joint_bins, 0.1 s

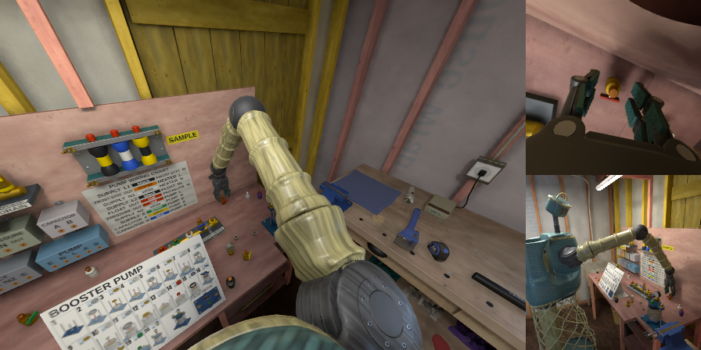R joints 113 27 1 75 -20 -32 -3, 848 -529 66, 10 -2 -100, -10 -99 1, 56. Torso joints 757. Base. Head -49 35. Camera 109 -68 822, 53 -62 -58, -76 -65 0

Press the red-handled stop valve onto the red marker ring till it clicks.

128 128 128 128 128 128 128 127 128 128 128 128 128 128
